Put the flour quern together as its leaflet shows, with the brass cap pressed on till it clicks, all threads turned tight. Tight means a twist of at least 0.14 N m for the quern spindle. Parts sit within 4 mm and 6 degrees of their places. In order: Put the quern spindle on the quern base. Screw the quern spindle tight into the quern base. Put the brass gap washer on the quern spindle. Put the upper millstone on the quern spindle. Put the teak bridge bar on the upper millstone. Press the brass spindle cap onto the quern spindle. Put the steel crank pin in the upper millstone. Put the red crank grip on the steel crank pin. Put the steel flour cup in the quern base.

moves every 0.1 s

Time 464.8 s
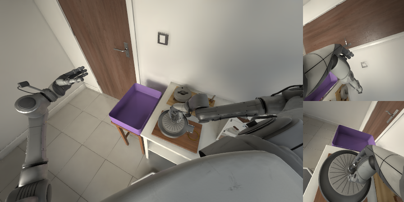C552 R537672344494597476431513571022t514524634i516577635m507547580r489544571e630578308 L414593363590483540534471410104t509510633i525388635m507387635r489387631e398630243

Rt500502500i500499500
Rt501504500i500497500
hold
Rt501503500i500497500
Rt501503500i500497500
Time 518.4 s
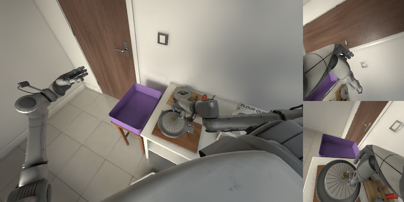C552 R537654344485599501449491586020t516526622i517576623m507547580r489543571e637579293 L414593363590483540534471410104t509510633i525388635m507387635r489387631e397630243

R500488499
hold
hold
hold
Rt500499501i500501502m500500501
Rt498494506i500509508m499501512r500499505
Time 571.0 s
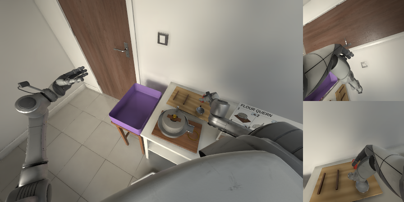C552 R593662383466575556585499553014t515529634i516572635m507547580r489544571e630607265 L414593363590483540534471410104t509510633i525388635m507387635r489387631e397630243

R543518529499519500500e483518521
R539521528499519500500e479521524
R533526526499519500500e474524526
R521527521500517499500e472524525
R509525514500513499500
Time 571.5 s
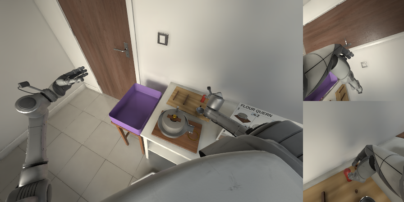C552 R610675396484576563597500524014t515529634i516572635m507547580r489544571e620617275 L414593363590483540534471410104t509510633i525388635m507387635r489387631e397630243

R501517507500508499500
hold
R499501499500501500500
hold
hold
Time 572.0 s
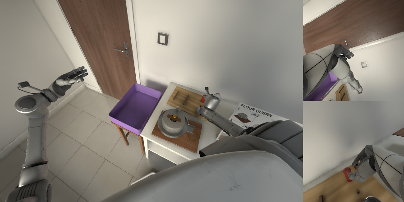C552 R610678398487576563598500520014t515529634i516572635m507547580r489544571e615621279 L414593363590483540534471410104t509510633i525388635m507387635r489387631e397630243

Rt500497500i500503500
Rt499493500i500507500
Rt499492500i500508500
hold
R500498498
hold
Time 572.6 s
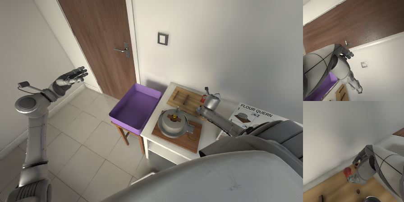C552 R610678398487576563598500520027t514521634i516580635m507547581r489544571e615621278 L414593363590483540534471410104t509510633i525388635m507387635r489387631e398630243

hold
hold
R499505502
R498515507
R498519509499500500500
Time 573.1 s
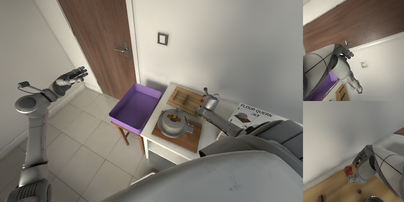C552 R610683400487576563598500520027t514521634i516581635m507547581r489544571e613622280 L414593363590483540534471410104t509510633i525388635m507387635r489387631e397630243

R498516508
R498513506
R498511505e491504510
R498508502e494502508
hold
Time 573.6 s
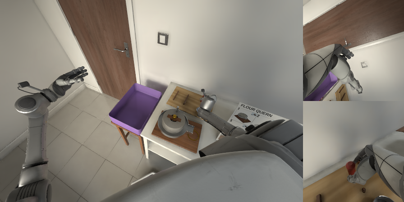C552 R609689403487577563598500520027t514521634i516581635m507547581r489544571e608625284 L414593363590483540534471410104t509510633i525388635m507387635r489387631e398630243

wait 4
R500498499
hold
hold
Rt501503500
Rt501506500i500496500
Rt501507500i500495500
Rt501506500i500495500
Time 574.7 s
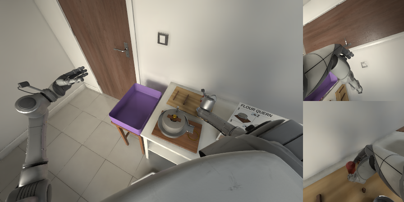C552 R609689403487577563598500520020t515526634i516578635m507547581r489544571e608624285 L414593363590483540534471410104t509510633i525388635m507387635r489387631e398630243

Rt501505500i500495500
Rt501504500i500495500
Rt501504500i500495500
Rt501504500i500495500
Rt500505499i500494499m500500499
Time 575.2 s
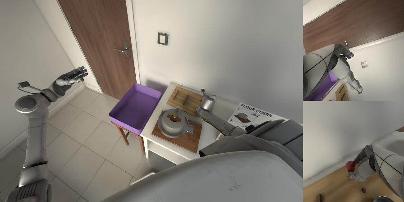C552 R609689403487577563598500520012t515531635i516572636m507547581r489544571e608624285 L414593363590483540534471410104t509510633i525388635m507387635r489387631e398630243

Rt501516495i502484495m500500497r500500498
Rt503526490i504475490m500500496r500500497
R499494499t503528489i505473489r500500497
R499486499t503529489i505473490m500500497r500500497
R497476496500498500500t503529489m500500497r500500497
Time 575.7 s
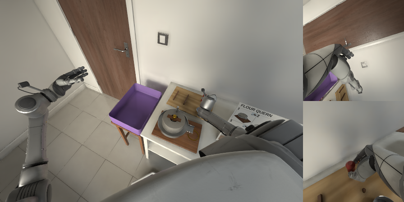C552 R609687403487577563598500520010t516533634i520570635m507547576r489544568e609624284 L414593363590483540534471410104t509510633i525388635m507387635r489387631e398630243

R492467492500495500500t503528489i501473489m500500497r500500497e518488492
R483464486500493500500t503528490m500500497r500501497e520486488
R472466479500493500500t504528490m500500497r500501497e517489485
R464468474501493500500t503528489m500500497r500501497e513493484
R461470472500492500500t504528489m500500497r500501497e511495485
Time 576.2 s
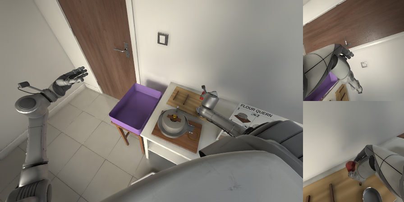C552 R598670395481577561595500530010t516533634i518570635m507548571r489545563e618618277 L414593363590483540534471410104t509510633i525388635m507387635r489387631e397630243

R461472472500492500500t504528489m500500497e508495487
R462472472500492500500t504528489m500501498r500501499e506496489
R462472472500492500500t504528489e505497491
R461472472500492500500t504528489m500501499e504498493
R461472472500492501500t504528489e502498496
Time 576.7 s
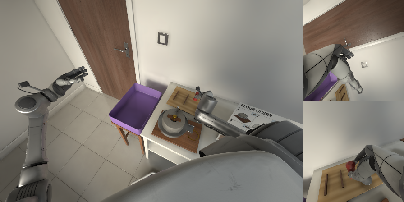C552 R578656381473577558590499543010t516533634i518570635m507549568r489546561e622616271 L414593363590483540534471410104t509510633i525388635m507387635r489387631e397630243

R461472472500492501500t504528489e501499498
R461472472500492500500t504528489e499501501
R461472472500492500500t504528489e496503504
R461472472500492500500t504528489e494505506
R461472472500492500500e491507509
